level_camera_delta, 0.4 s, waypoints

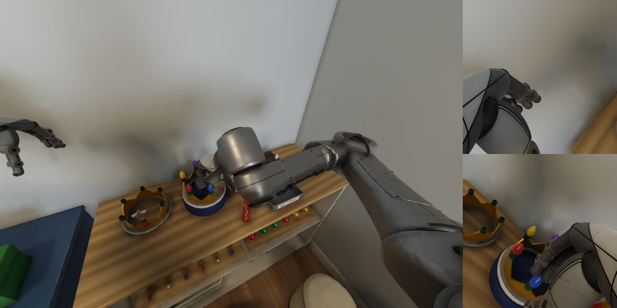R -65 374 321, -2 100 2, -59 -3 81, 31, tips 15 27 134, 26 74 135, 7 74 135, -11 43 71. L -539 271 344, 0 100 0, 12 0 -99, 104, tips 9 10 133, 25 -112 135, 6 -113 135, -11 -113 131. Base. Camera 613, 0 61 79, 100 0 0

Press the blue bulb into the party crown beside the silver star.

R632486578498493498499t500500500r500500500 L500500500500500500500 B500500500
